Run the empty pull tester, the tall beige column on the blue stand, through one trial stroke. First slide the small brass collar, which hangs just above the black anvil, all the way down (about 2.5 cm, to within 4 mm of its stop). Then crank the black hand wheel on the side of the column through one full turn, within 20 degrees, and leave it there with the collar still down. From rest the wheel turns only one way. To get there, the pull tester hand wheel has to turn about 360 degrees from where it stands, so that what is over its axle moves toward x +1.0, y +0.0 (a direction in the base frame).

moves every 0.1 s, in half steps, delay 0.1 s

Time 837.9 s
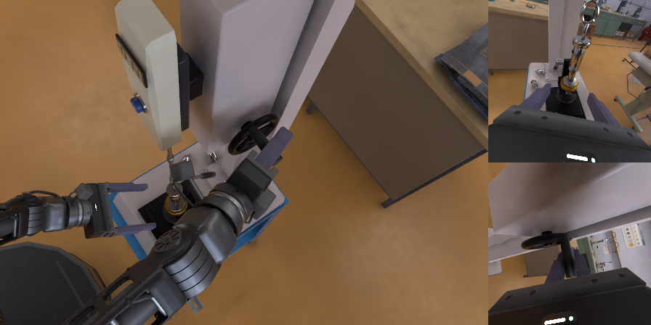C569 R537654321554533577528406520021e435633213 L474750313581555523527500404085e384645263

R540526533
R534538528502500500507
R527546522
R515552513
R504554504500500500500
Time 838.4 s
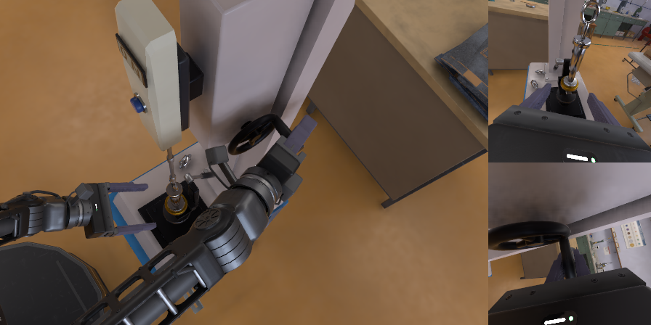C569 R547661329554532578528406520022e445641222 L475751313581555523527500404085e384645262

R492552496
R481546489
R471540480
R465532476
R464520474
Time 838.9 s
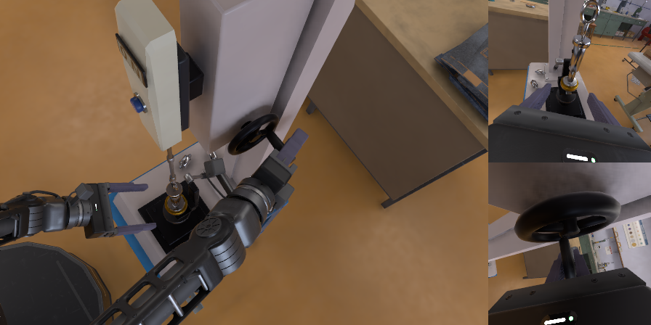C569 R546674327554533578528406520020e447643217 L475751313581555523527500404085e384645262

R463510476
R471504482
R479500487500500500515
hold
R494500498
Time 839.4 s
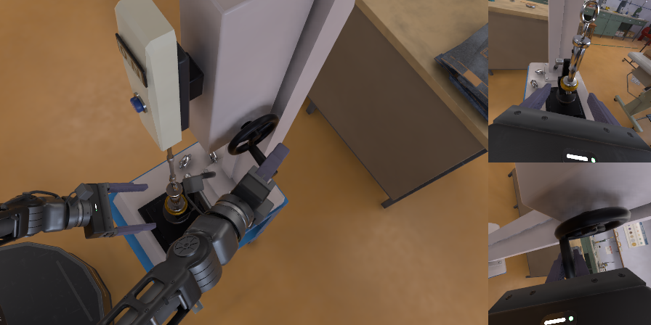C569 R538677322554533577528406520020e444640209 L474751313581555523527500404085e384645262

hold
hold
hold
hold
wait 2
R496496500
